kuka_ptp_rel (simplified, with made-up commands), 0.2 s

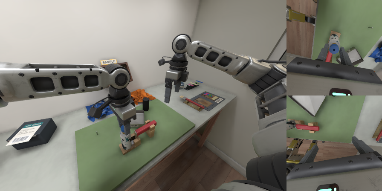R joints 107 72 -86 106 101 -107 12, 390 -353 1044, 0 0 -100, 41 -91 0, 110. L joints 108 -5 -100 83 110 -82 4, 378 -104 971, 0 0 -100, 99 16 0, 37. Torso joints 373. Base. Camera 118 -44 1270, 75 -42 -51, -49 -87 0

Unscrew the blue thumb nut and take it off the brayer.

R: PTP_REL {A1 0.09, A2 0.05, A3 0.06, A4 0.03, A5 0.06, A6 -0.10, A7 0.01}
L: PTP_REL {A1 -0.96, A2 0.36, A3 1.31, A4 0.65, A5 -1.64, A6 -0.76, A7 -22.79}
